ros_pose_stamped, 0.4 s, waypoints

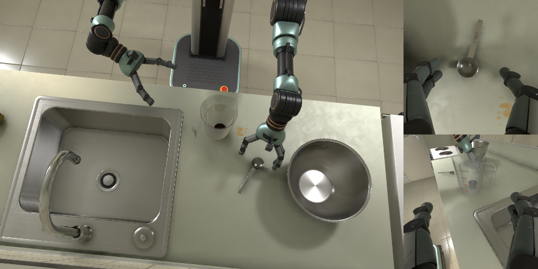R 548 -141 302, 38 86 -34, 92 -40 0, 126, tips 0 -75 145, 12 74 146, -12 73 147. L 745 206 221, 47 -14 -87, -27 -96 0, 100, tips 0 59 146, 12 -58 147, -12 -58 147. Camera 1047 2 1284, -32 1 -95, -9 100 4
right_pose: {position: {x: 0.5479, y: -0.1414, z: 0.3016}, orientation: {x: -0.685, y: -0.448, z: -0.481, w: 0.314}}
right_gripper: {position: 0.1261}
right_thumb: {thumb_x: 0.0000, thumb_y: -0.0751, thumb_z: 0.1453}
right_index: {index_x: 0.0115, index_y: 0.0737, index_z: 0.1463}
right_middle: {middle_x: -0.0115, middle_y: 0.0733, middle_z: 0.1468}
left_pose: {position: {x: 0.7445, y: 0.2055, z: 0.2213}, orientation: {x: 0.958, y: -0.133, z: 0.252, w: 0.037}}
left_gripper: {position: 0.0995}
left_thumb: {thumb_x: 0.0000, thumb_y: 0.0590, thumb_z: 0.1458}
left_index: {index_x: 0.0115, index_y: -0.0576, index_z: 0.1468}
left_middle: {middle_x: -0.0115, middle_y: -0.0577, middle_z: 0.1468}

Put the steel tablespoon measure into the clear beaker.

right_pose: {position: {x: 0.5480, y: -0.1415, z: 0.3015}, orientation: {x: -0.685, y: -0.448, z: -0.481, w: 0.314}}
right_thumb: {thumb_x: 0.0000, thumb_y: -0.0746, thumb_z: 0.1451}
right_index: {index_x: 0.0115, index_y: 0.0736, index_z: 0.1466}
right_middle: {middle_x: -0.0115, middle_y: 0.0736, middle_z: 0.1467}
left_pose: {position: {x: 0.7460, y: 0.2062, z: 0.2151}, orientation: {x: 0.959, y: -0.129, z: 0.251, w: 0.035}}
left_gripper: {position: 0.0800}
left_thumb: {thumb_x: 0.0000, thumb_y: 0.0460, thumb_z: 0.1458}
left_index: {index_x: 0.0115, index_y: -0.0466, index_z: 0.1468}
left_middle: {middle_x: -0.0115, middle_y: -0.0467, middle_z: 0.1468}
